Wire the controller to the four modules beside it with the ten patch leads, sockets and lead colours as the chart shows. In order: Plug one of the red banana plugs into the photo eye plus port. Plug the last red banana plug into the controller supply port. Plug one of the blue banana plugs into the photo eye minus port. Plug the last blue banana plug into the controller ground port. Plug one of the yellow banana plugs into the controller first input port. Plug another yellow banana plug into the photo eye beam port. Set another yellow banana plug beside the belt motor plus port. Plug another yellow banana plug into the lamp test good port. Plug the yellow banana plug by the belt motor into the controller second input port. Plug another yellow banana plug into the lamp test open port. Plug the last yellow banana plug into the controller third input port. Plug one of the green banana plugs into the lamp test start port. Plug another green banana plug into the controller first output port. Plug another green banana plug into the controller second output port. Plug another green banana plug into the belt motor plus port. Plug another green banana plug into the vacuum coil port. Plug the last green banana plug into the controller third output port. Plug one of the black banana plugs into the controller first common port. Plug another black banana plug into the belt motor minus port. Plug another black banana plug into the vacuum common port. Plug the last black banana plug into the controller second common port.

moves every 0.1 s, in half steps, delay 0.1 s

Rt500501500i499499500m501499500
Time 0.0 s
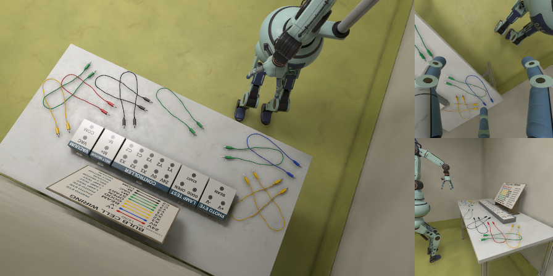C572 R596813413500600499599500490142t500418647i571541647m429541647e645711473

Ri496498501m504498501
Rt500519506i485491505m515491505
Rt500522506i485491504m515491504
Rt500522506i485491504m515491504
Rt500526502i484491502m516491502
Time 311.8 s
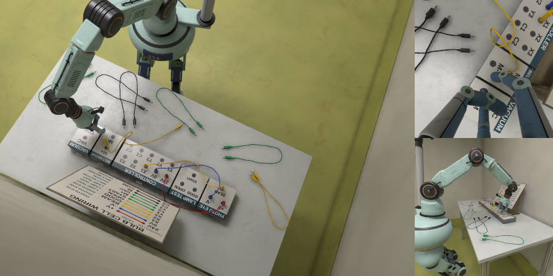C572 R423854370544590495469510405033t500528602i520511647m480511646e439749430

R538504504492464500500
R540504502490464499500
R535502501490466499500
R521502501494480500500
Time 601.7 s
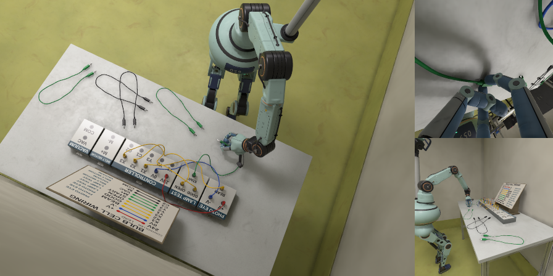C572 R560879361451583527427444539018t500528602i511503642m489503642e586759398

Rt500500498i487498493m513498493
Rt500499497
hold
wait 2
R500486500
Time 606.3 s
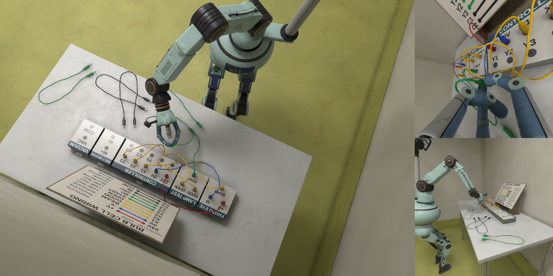C572 R497848349525550417488586549017t500527599i511503642m489503642e527748429

hold
hold
hold
R493502473
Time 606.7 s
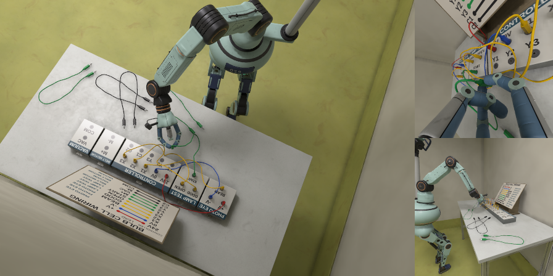C572 R498849348524550417488586549017t500527599i511503642m489503642e527748428

R487506448499502499500
R489520448497502497500
R492532462496502499500
R497534480
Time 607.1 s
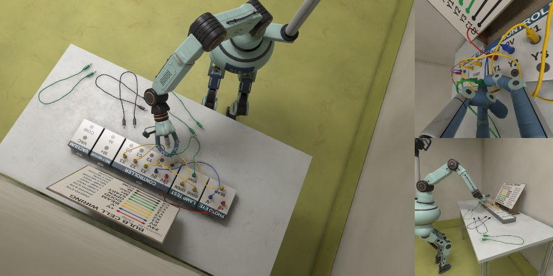C572 R496852339525549416490587548017t500527599i511503642m489503642e526753424

R498532493
R503522494
R506510489
R510502481
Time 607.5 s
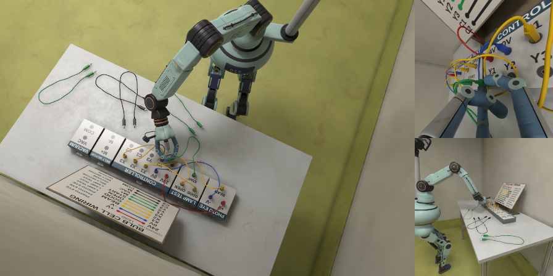C572 R496857337524548416490588547017t500527599i511503642m489503642e524759421

R511500477
R511500474
R511500474
R512500473
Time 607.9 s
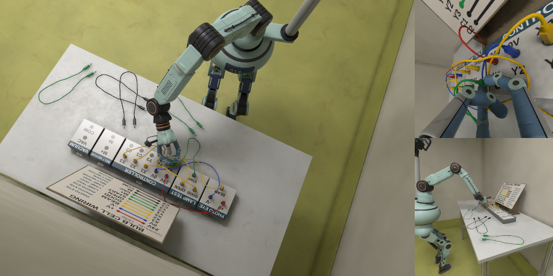C572 R498858331524548416490588547017t500527599i511503642m489503642e525760419

R511500477
R507500487
R503500497499500499500
R496498510
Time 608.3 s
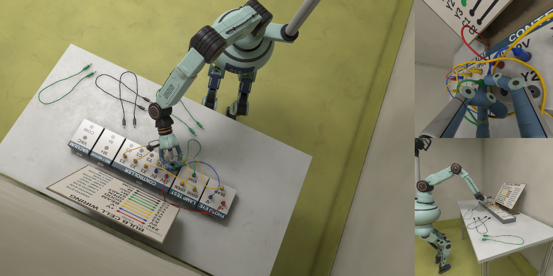C572 R500858328524548416490588547017t500527599i511503642m489503642e527761417

R490498519
R489496523
R490498521
R493498513
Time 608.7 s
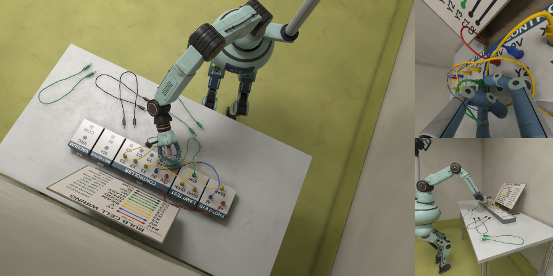C572 R498857332524547415490588547017t500527599i511503642m489503642e526760419

hold
hold
hold
hold
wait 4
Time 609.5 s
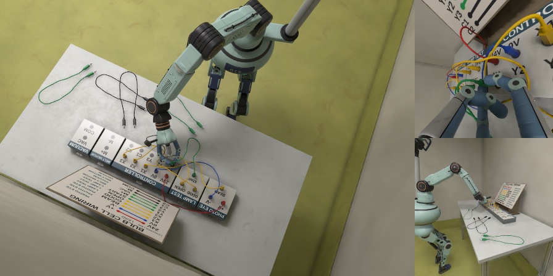C572 R498857332524548415490588547017t500527599i511503642m489503642e525760419

R501500501
R501504501
R501506501
R500508500
R500510500
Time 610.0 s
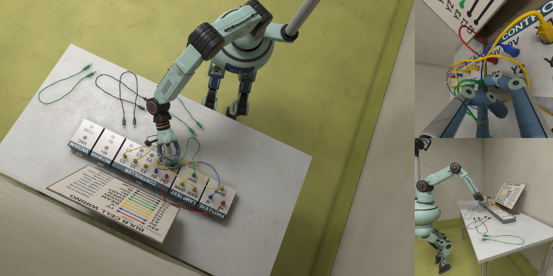C572 R498858333524547415490588547017t500527599i511503642m489503642e525760419

R500512500
R500510500
R500506500
R500504500
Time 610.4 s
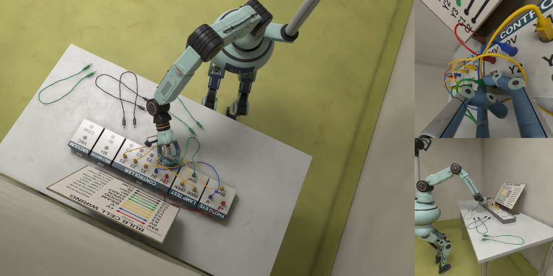C572 R498860333524547415490588547017t500527599i511502642m489502642e525762419

hold
hold
R501504501500498503500
R501506501499498504500
R503510500499498504500
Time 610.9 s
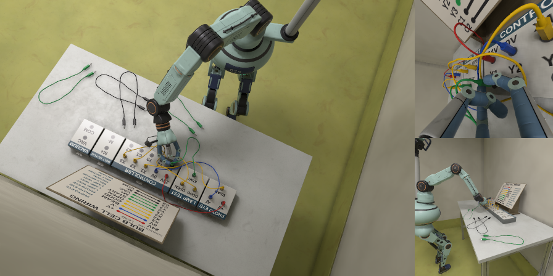C572 R498860333524548415489588546017t500527599i511501642m489501642e525762419

R503512500
R500510500
hold
hold
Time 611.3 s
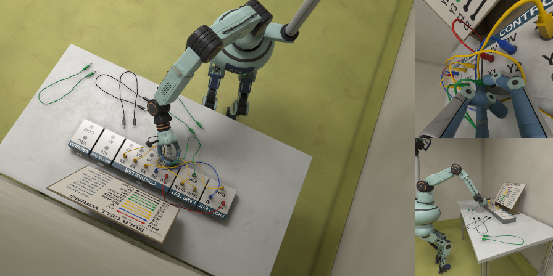C572 R498862333524547415487588546017t500527599i511500641m489500641e524763418

hold
Rt500501502i506504499m494504499
hold
hold
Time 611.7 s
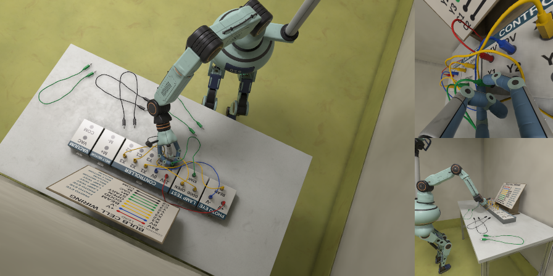C572 R498862333524547415487588546018t500527600i511501641m488501641e524763418

Rt500500499i509506503m491506503
Rt500499498i503505504m497505504
Ri498503503m502503503
Ri496501502m504501502
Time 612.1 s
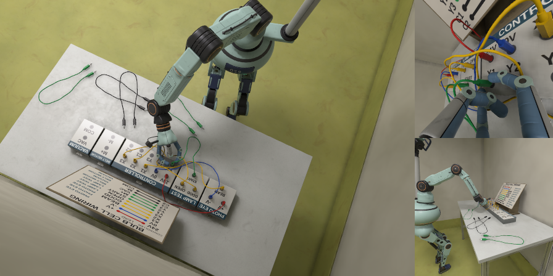C572 R498862333524548415487588546031t500528600i520507642m480507642e524763418

Ri498501502m503501502
Rt500500501i500501503m500501503
Rt500501501i500501502m500501502
Rt500501502
Rt500501502
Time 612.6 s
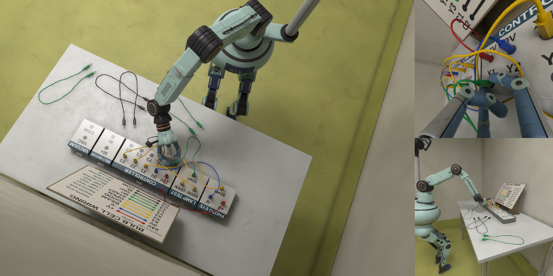C572 R498862333524547415487588546029t500528601i517510647m483509647e524763418

R500496500
R501472499t500500501
R500454497
R500466500
R500488500
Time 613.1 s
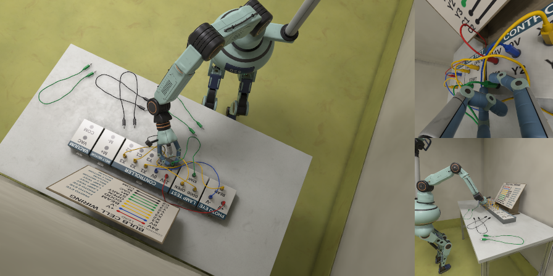C572 R498857333524547415487588546029t500528602i517510647m483509647e526759420

hold
hold
Ri494496501m506497501
Ri493496500m507496500
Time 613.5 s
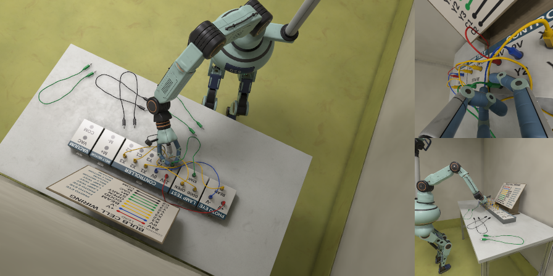C572 R498855333524548415487588546029t500528602i517510647m483509647e526758420

Ri491495498m508495498
Ri491495497m509495497
hold
Ri490495496m510495496
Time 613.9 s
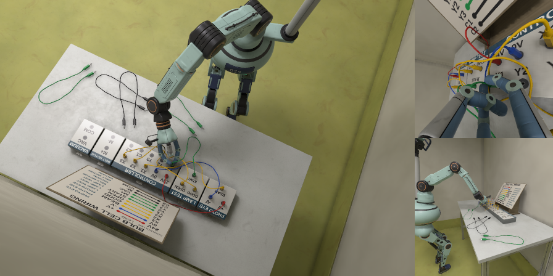C572 R498855333524548415487588546017t500528602i509505646m490505646e526758420

Ri488494493m511496495
Ri486494492m511496495
Ri485495492
Ri485496492
Rt500499497i484497491
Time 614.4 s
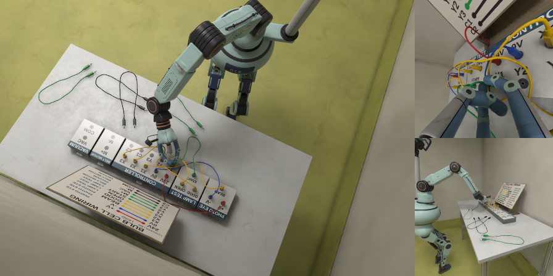C572 R498855333524548415487588546015t500528603i508503646m491503647e526759420

hold
hold
hold
R500510500
R500520500
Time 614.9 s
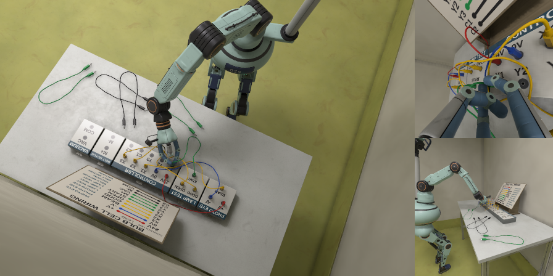C572 R498855333524548415487588546014t500527599i507504646m491503647e526759420

R500522500
R499524501
R501524501t500501503i496507500
R501524501501500499500t500501502i496510501
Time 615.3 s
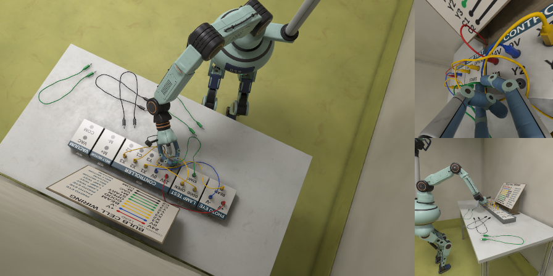C572 R498858333524547415487588545014t500527600i505497643m489496646e525761419

R500520503t500500499i497511502
R499514504
Ri495510501
hold
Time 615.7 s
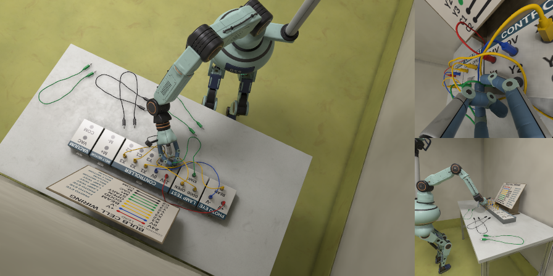C572 R498860333525547415488588545015t500528599i508496644m490495645e524762419

hold
R500494500
R500478497
R499480499
Rt500501503i492499496
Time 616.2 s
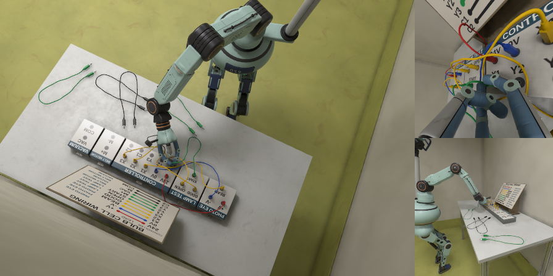C572 R498858333525547415488588546015t500528599i508503646m491501647e525761419

Rt500501502i487494493
Rt500500499i487493492
Ri503504499m494504500
Ri505505500
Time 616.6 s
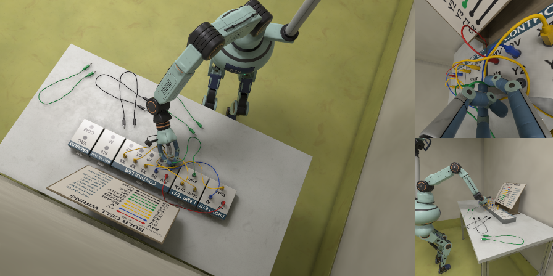C572 R498857333525547415488588546016t500528600i508505647m491502647e525760420

Ri505505500m494504500
Ri507504500m494504499
Rt500500501i508503501m493505500
Ri506501500m495504500
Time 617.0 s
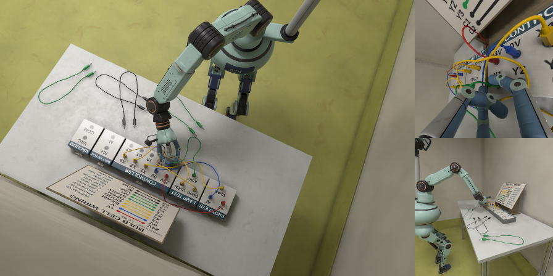C572 R498857333525547415488588546027t500528599i515511646m484507646e525760420

Rt500500502
hold
Rt500501502i501500500m500501500
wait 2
R493484527
R485470553499500501500
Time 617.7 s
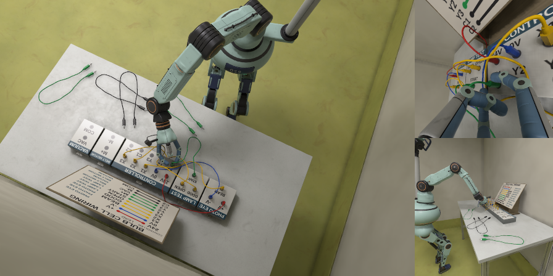C572 R498857333525547415488588546034t500529603i519511646m480511647e525760420

R484468557499494510500
R486474545499488518500
R490482530497482525500
R495488523496478530500
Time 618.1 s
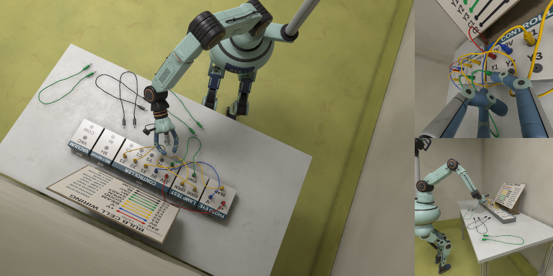C572 R495850345524549416477587544034t500529602i520511646m480511647e525752427

R499492518498478531500
R502496518498478531500
R507498518498478531500
R509500517496476530500
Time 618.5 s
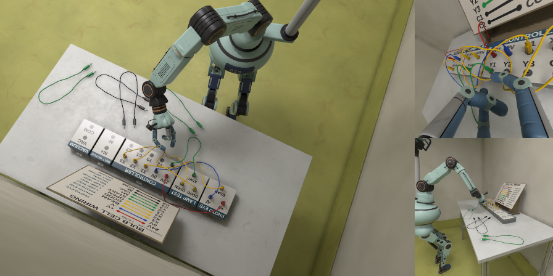C572 R494849348526552419453580537034t500529603i520511646m480511647e525749429

R510502515496476530500
R510504515496476530500
R511504514496476530500
R510504513496476530500
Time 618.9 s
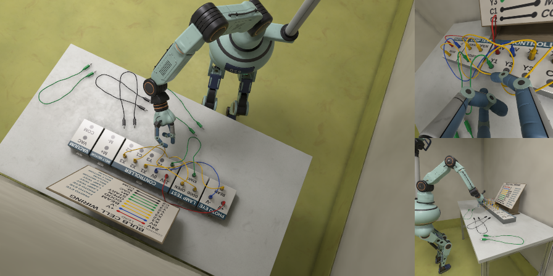C572 R497849352527556422430567524034t500529602i520511646m480511647e527747430

R510504513496476530500
R510504513495476528500
R510506513495474528500
R511506511496474527500
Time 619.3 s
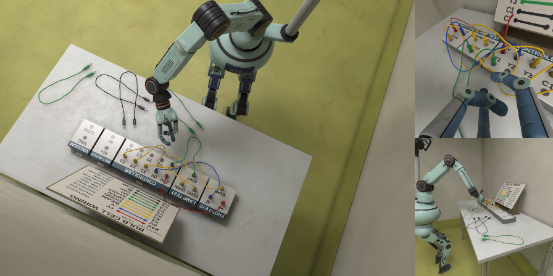C572 R499850355528560425412547505034t500529603i520511646m480511647e528745431

R511504511496474527500
R511504511496474527500
R510504513496474527500
R511504511495474526500
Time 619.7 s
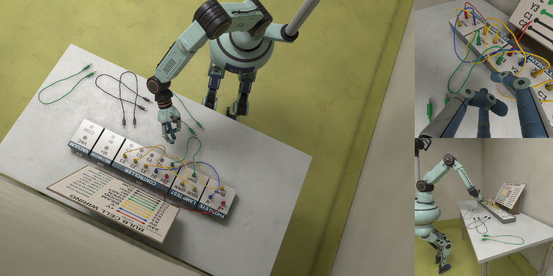C572 R501851358529563428405530488034t500529602i520511646m480511647e529744431

R511506511495472526500
R510506510495472526500
R510506510495472526500
R511504511495472526500
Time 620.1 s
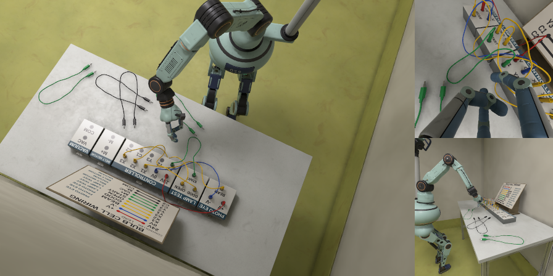C572 R504853360530566432406510468034t500529603i520511646m480511647e530743431

R511504511495472526500
R511506511495470526500
R511506511493470524500
R510506510495470523500
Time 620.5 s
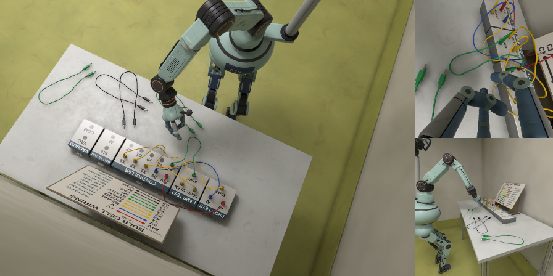C572 R506854363531570435415490448034t500529602i520511646m480511647e531742431

R511506508495470523500
R511506508495472523500
R511506511495470523500
R511504511493470521500
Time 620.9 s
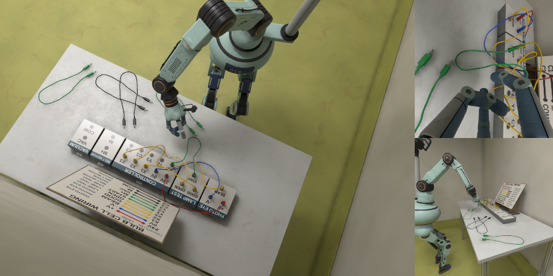C572 R509856365533573440435471430034t500529602i520511646m480511647e533741431

R511504511493470521500
R511506511493470521500
R510506510493468521500
R510506510493468521500
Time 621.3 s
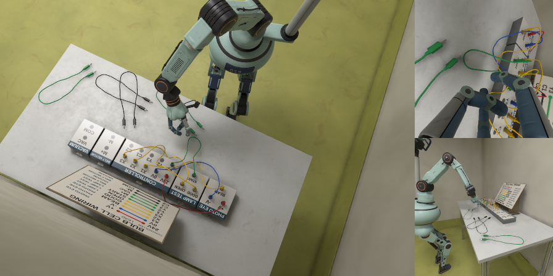C572 R511857368534575443455459420034t500529602i520511646m480511647e533740431

R511506511493468518500
R511508511493468518500
R511508511493468518500
R513506510492468520500
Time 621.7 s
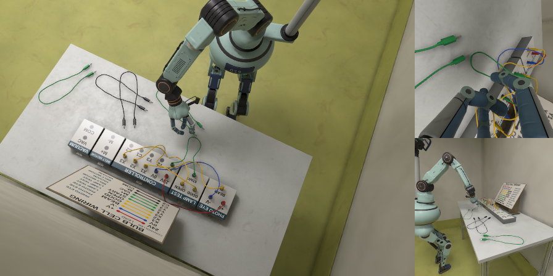C572 R514858370535577447483450415034t500529602i520511646m480511647e534740431

R514508511492468520500
R513508513493468518500
R511508511493468518500
R511508511492466517500
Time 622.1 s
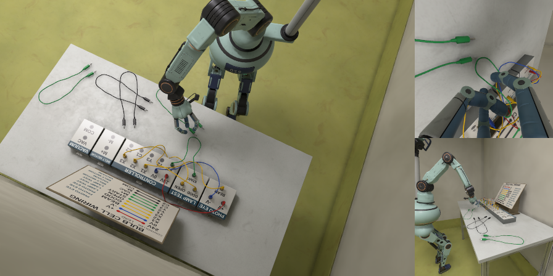C572 R517860373536580451511444418034t500529603i520511646m480511647e535739431

R513510513493466516500
R511512511493468516500
R511514508492466517500
R509518506492468514500
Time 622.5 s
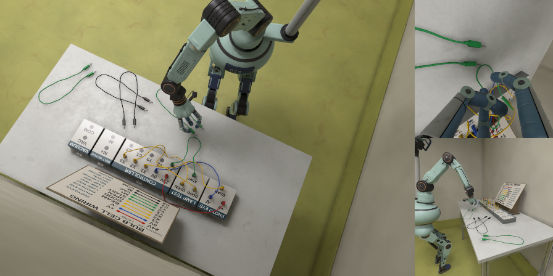C572 R519862375537582456539443428034t500529602i520511646m480511647e536739430

R504530504496478510500
R501538501499490504500
R500526500
hold
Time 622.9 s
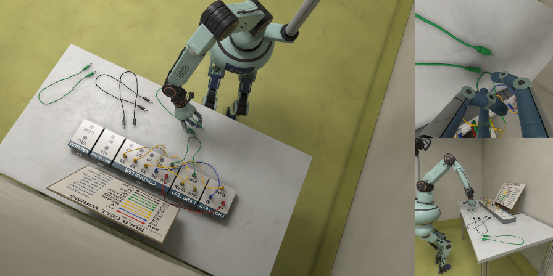C572 R520869376538583459555444438034t500529603i520511646m480511647e534743428

R500500500
hold
R499504501
R493520504500498500500
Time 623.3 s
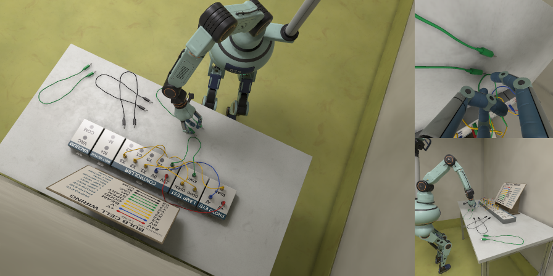C572 R520870376538583459555444438034t500529602i520511646m480511647e533743427

R489538509500496500500
R492542509
R496534504
R500518500
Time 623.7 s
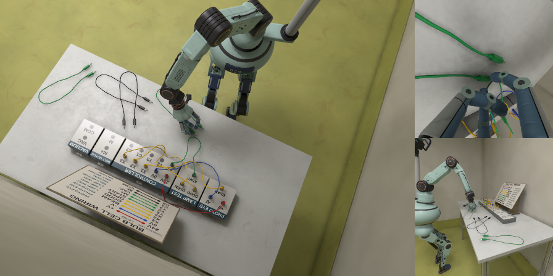C572 R519876378539583460556444439034t500529602i520511646m480511647e529748426

hold
R500500500
hold
Ri494496501m507496500
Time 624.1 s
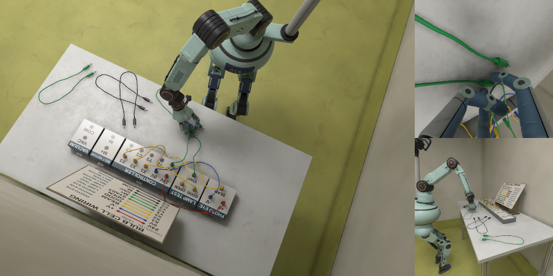C572 R519879378539583460556444439034t500529603i520511646m480511647e528750425

Ri487492494m513493494
Ri487492493m513493493
Ri487493493m513492493
Ri487494492m513493492
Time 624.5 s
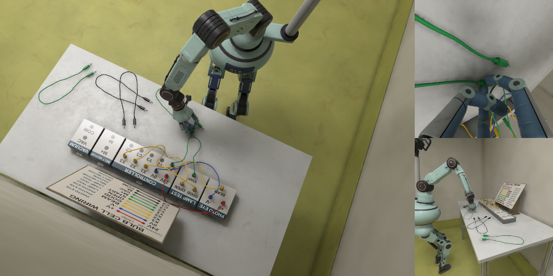C572 R519879378539583460556444439020t500529602i511504643m489505643e529750425

Ri486496492m513495492
hold
Rt500499498i487499493m513498493
hold
Rt500499498
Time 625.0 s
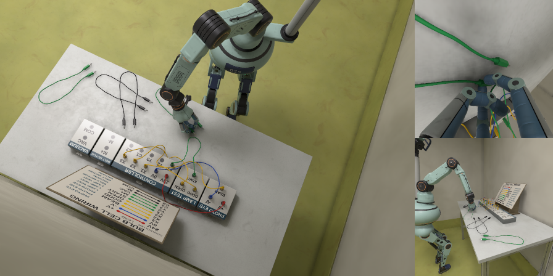C572 R519879378539583460556444439018t500528601i511502642m489503642e529750425

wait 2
R500488500
R500472500
R500458500
R500450500
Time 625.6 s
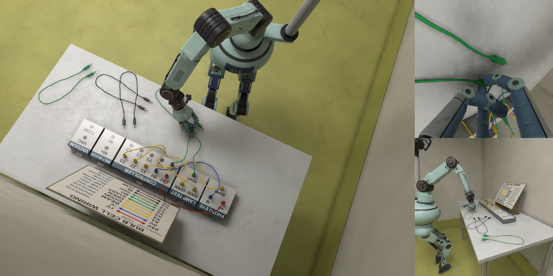C572 R519876378539583460556444439017t500528600i511502642m489503642e530748426

R499448499
R499454499500498500500
R500472500
hold
